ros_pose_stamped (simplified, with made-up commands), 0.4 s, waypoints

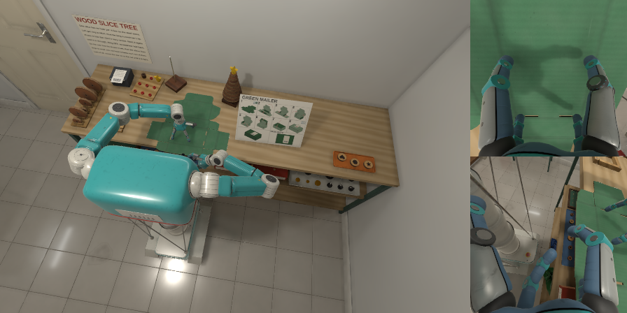R 251 -130 855, 1 76 -65, 86 -34 -38, 126, tips 0 -98 106, 46 0 123, 0 88 115, 7 0 111. L 465 -13 830, 0 -2 -100, -71 -70 1, 126, tips 0 73 123, 73 0 123, 0 -73 123, -73 0 123. Base. Camera -317 -394 2176, 44 2 -90, 14 -99 5
right_pose: {position: {x: 0.2511, y: -0.1296, z: 0.8552}, orientation: {x: -0.791, y: -0.448, z: -0.211, w: 0.360}}
right_gripper: {position: 0.1261}
right_thumb: {thumb_x: 0.0000, thumb_y: -0.0976, thumb_z: 0.1056}
right_index: {index_x: 0.0461, index_y: 0.0000, index_z: 0.1233}
right_middle: {middle_x: 0.0000, middle_y: 0.0879, middle_z: 0.1149}
right_ring: {ring_x: 0.0068, ring_y: 0.0000, ring_z: 0.1109}
left_pose: {position: {x: 0.4646, y: -0.0135, z: 0.8297}, orientation: {x: 0.923, y: -0.385, z: 0.001, w: 0.008}}
left_gripper: {position: 0.1261}
left_thumb: {thumb_x: 0.0000, thumb_y: 0.0727, thumb_z: 0.1231}
left_index: {index_x: 0.0728, index_y: 0.0000, index_z: 0.1231}
left_middle: {middle_x: 0.0000, middle_y: -0.0728, middle_z: 0.1231}
left_ring: {ring_x: -0.0728, ring_y: 0.0000, ring_z: 0.1231}
base: {forward: 0.0000, left: 0.0000, turn_left: 0.000}

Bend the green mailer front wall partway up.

right_pose: {position: {x: 0.2424, y: -0.0957, z: 0.7945}, orientation: {x: -0.790, y: -0.450, z: -0.216, w: 0.357}}
right_thumb: {thumb_x: 0.0000, thumb_y: -0.0982, thumb_z: 0.1051}
right_index: {index_x: 0.0462, index_y: 0.0000, index_z: 0.1235}
right_middle: {middle_x: 0.0000, middle_y: 0.0865, middle_z: 0.1159}
right_ring: {ring_x: 0.0072, ring_y: 0.0000, ring_z: 0.1109}
left_pose: {position: {x: 0.4636, y: -0.0134, z: 0.8302}, orientation: {x: 0.923, y: -0.385, z: 0.001, w: 0.008}}
